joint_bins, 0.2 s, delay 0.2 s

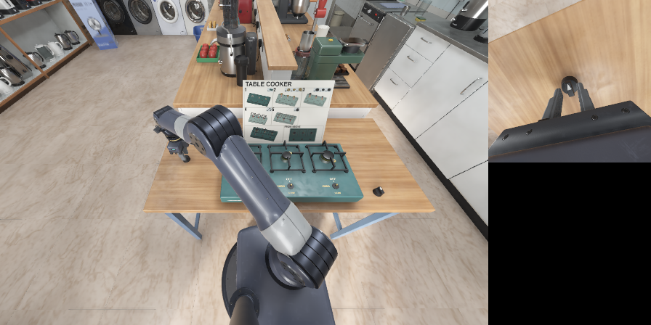R joints -45 61 48 0 71 -42, 491 439 38, 0 0 -100, 100 -5 0, 30. Torso joints 461. Base. Head 0 55. Camera 13 155 655, 57 0 -82, 0 -100 0

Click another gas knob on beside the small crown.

128 128 128 128 128 128 69 128 128 128 128 128 128
